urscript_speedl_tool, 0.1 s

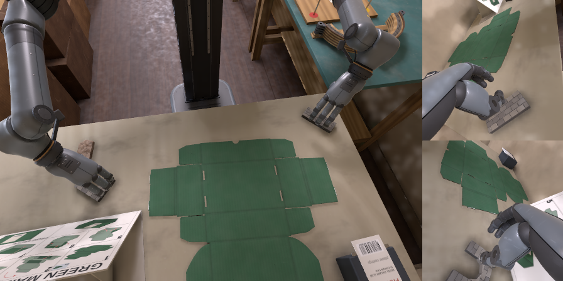R -311 646 218, 0 100 0, 90 0 -44, 40, tips 17 19 124, 26 75 125, 6 75 125, -15 75 121. L 375 650 459, 0 100 0, 66 0 76, 38, tips 35 -49 114, 29 -104 122, 6 -104 124, -18 -104 119. Base. Camera 1520, 1 89 46, 100 -1 0

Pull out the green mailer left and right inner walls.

speedl(in_tool([0.000, 0.000, 0.000, 0.00, 0.00, 0.00]), a=5) # right
rq_move(150) # right
set_thumb([0.000, 0.000, 0.000]) # right
set_index([0.000, 0.000, 0.000]) # right
set_middle([0.000, 0.000, 0.000]) # right
set_ring([0.000, 0.000, 0.000]) # right
speedl(in_tool([0.000, 0.000, 0.000, 0.00, 0.00, 0.00]), a=5) # left
rq_move(168) # left
set_thumb([0.002, -0.037, -0.025]) # left
set_index([0.002, -0.022, -0.008]) # left
set_middle([0.000, -0.022, -0.005]) # left
set_ring([-0.002, -0.022, -0.005]) # left
set_base([0.000, 0.000, 0.00])
